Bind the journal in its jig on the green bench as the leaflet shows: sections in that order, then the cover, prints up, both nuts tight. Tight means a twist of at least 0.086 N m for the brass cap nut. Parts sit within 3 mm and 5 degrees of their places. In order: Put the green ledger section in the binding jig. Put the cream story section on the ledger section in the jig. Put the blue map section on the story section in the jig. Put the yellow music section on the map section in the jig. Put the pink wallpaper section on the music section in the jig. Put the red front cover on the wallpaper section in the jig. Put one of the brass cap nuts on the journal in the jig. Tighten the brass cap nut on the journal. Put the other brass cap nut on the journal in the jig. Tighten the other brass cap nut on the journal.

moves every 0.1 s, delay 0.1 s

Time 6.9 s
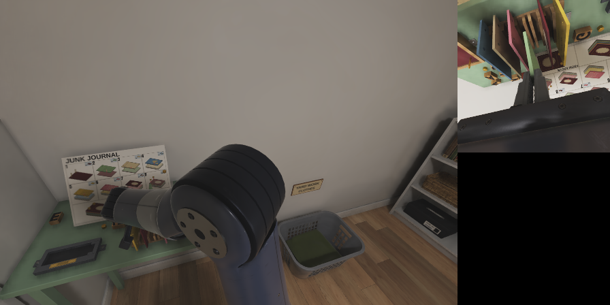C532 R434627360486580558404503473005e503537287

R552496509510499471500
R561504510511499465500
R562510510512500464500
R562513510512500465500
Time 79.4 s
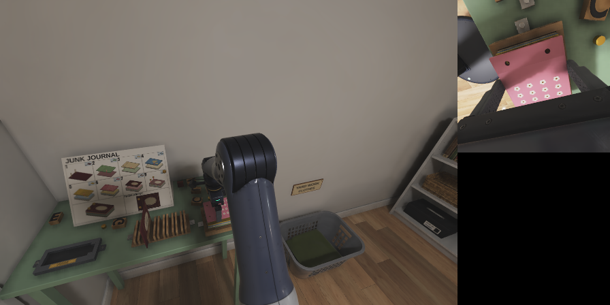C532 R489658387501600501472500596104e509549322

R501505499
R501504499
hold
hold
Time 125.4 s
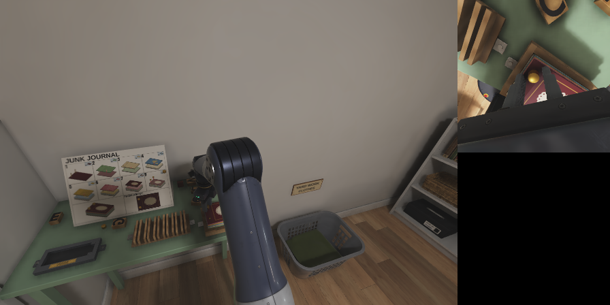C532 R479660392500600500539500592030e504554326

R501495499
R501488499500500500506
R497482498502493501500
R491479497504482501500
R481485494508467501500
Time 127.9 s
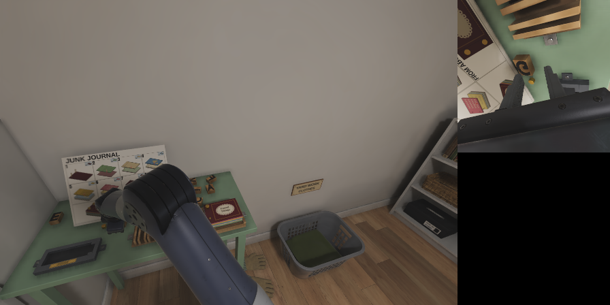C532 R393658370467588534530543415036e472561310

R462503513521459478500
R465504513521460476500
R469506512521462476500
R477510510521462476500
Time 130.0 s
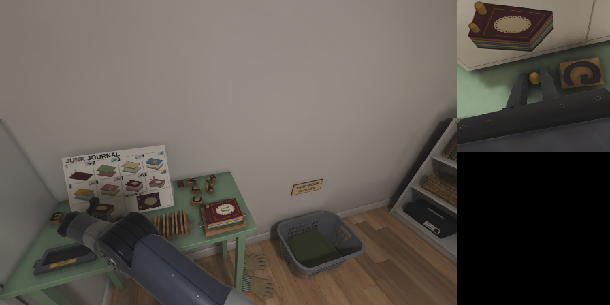C532 R367674380479580557594500535018e449594312

hold
R501499499
R501490499
R502479499
R507469498499500500500
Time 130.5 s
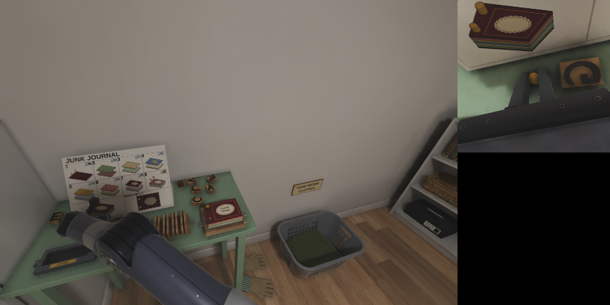C532 R367673380479580557594500535017e450593311

R513466496497499500500
R526472490495498501500
R541482484493498503500
R551490481491498505500
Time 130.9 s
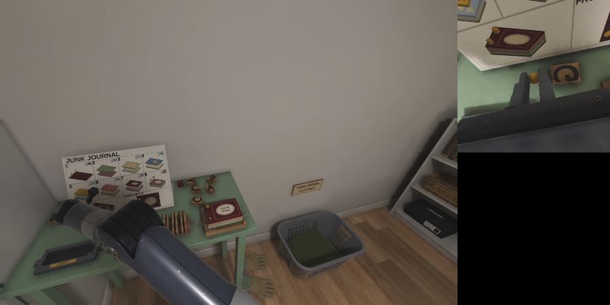C532 R373661378477582553593502536017e456580310

R555493481489498506500
R557495483490498506500
R558495487491499506500
R558495494493501505500
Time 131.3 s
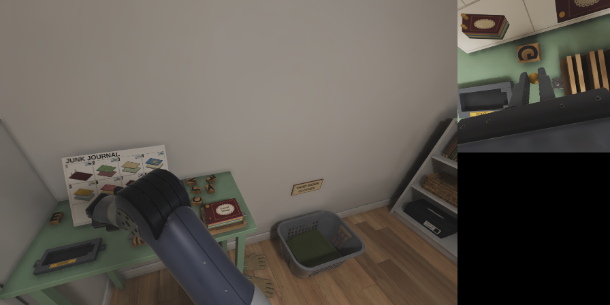C532 R396657370468586541591516538017e473559308

R560494499495503504500
R561495501498505502500
R562495503500507500500
R562495504502508497500
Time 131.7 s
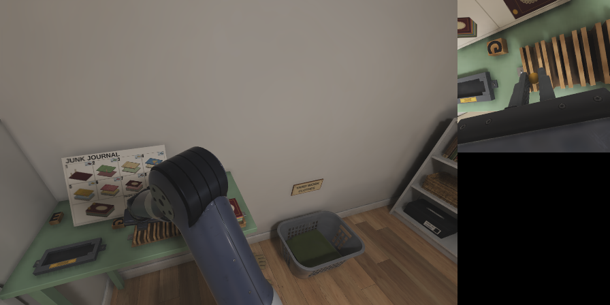C532 R421655368464586536591524533017e489547306

R564495505504509495500
R564495505506511493500
R565494506507513492500
R563494506507513492500
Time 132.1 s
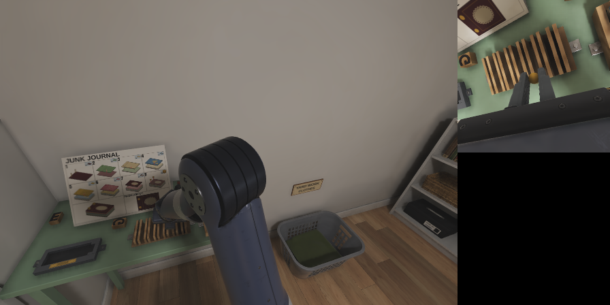C532 R452653370477586546597516519017e504540299

R562496506507513492500
R556499505507512492500
R547502504507511493500
R532503504505508495500
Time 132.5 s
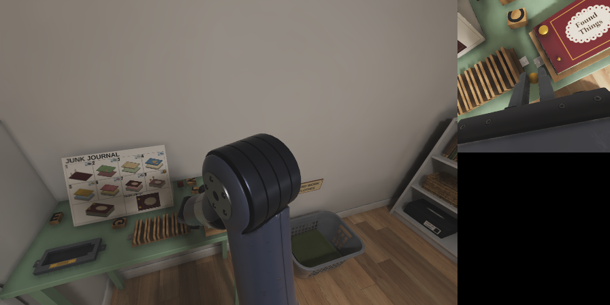C532 R474652372493583556600505504017e509537296

R518502503503504498500
R509502501501502499500
hold
hold
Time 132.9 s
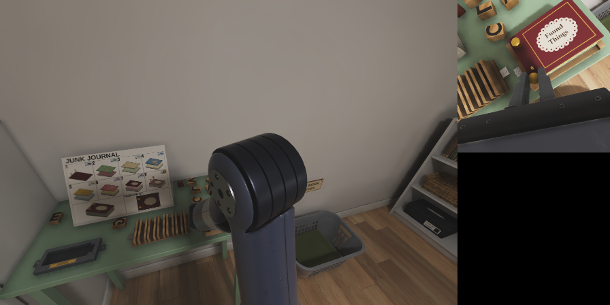C532 R484653373501580560600501497017e510537297

hold
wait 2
R500500501
hold
hold
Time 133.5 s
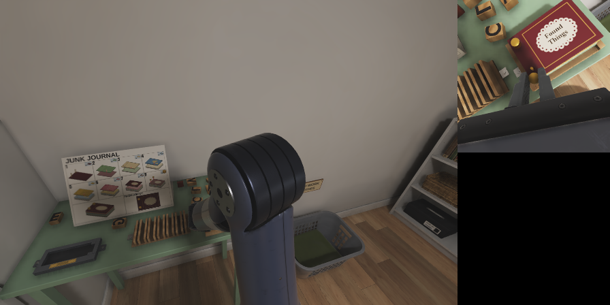C532 R484654373502580560600501496017e510538297

hold
R500502508
R499505515
R499507514
R499506510
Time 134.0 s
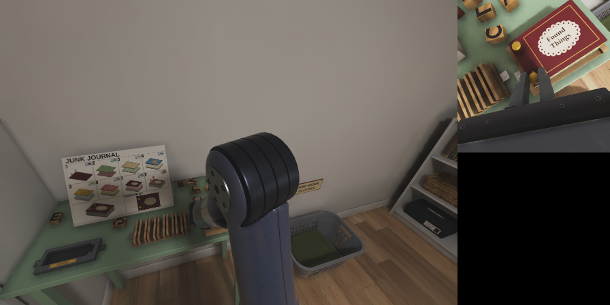C532 R483655377502580560600501496017e508539301

R500506505
R500504501
R500504499
R500505500
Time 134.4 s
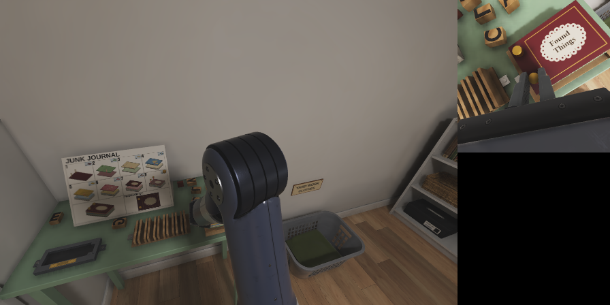C532 R483657379502580560600501496017e507540304

hold
R501502500500500500500
hold
hold
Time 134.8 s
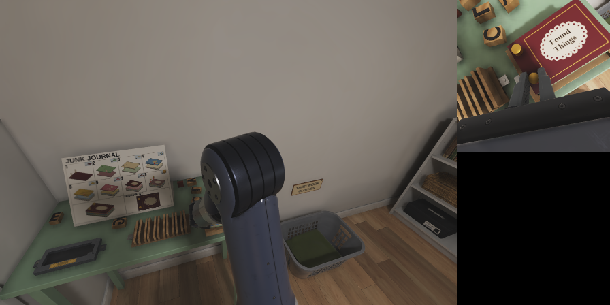C532 R483658379502580560600501496017e506541304

R501500500
hold
hold
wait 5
R501500500500500500510
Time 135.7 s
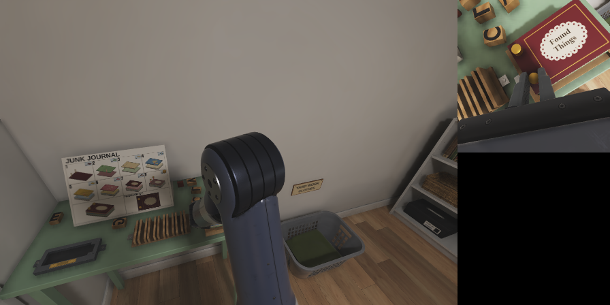C532 R483658379502580560600501497017e507540304

R501500500500500500509
hold
R501500500496499500500
R501501500491498499500
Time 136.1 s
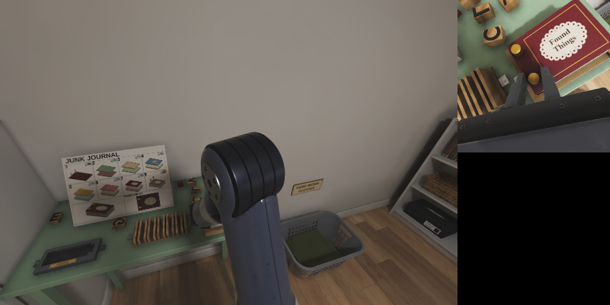C532 R483658379502580560600500497026e507540304

R501501500488497499500
R501501499486497499500
R501501498483496499500
R500501498480495499500
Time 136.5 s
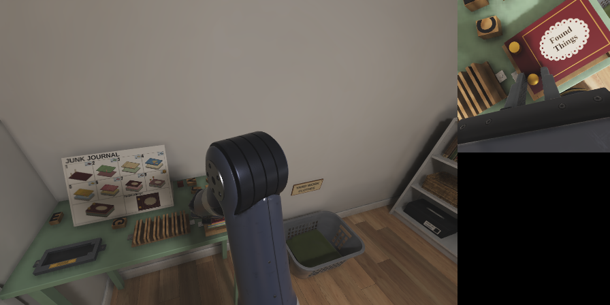C532 R483659379501589546600499500026e508541305

R499501498479494500500
R499501497478494500500
R500500497480495500500
R500500498484496499500
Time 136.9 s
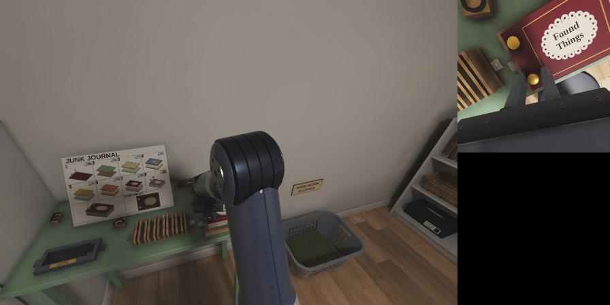C532 R483659378500599517600499508026e508543312

R501500499490497499474
hold
R501500499499500500500
hold
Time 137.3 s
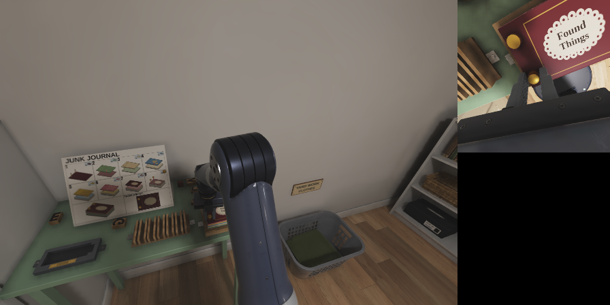C532 R483659378500600500599500513018e508546317

hold
hold
R501500500500514500500
R501500500500537500500
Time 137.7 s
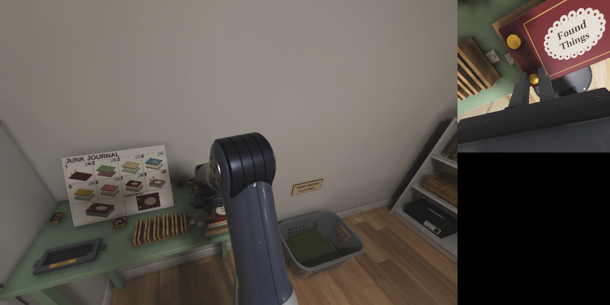C532 R483659378500600500599500510017e508547317

R501500500500554501500
R501500500500558501500
R500500500500560501500
R500500500500559501500
